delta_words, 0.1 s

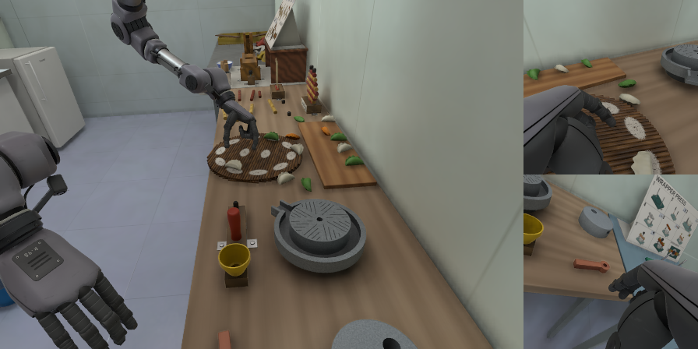R -250 375 241, 0 100 0, 88 0 -47, 96, tips 15 -12 123, 26 105 124, 5 106 125, -16 106 122, -40 102 103. L -80 409 800, -11 84 -53, -99 -8 9, 46, tips 15 -5 124, 24 -88 126, 5 -44 74, -11 -40 66, -27 -37 59. Base. Camera 483, -2 54 84, 100 4 0

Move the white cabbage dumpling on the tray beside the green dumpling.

R right 0 L left 11 down 6 near 19 tipnear 4 cw 9 tipleft 1 close 1t500499500i500500500m500500499r500500499l500500500
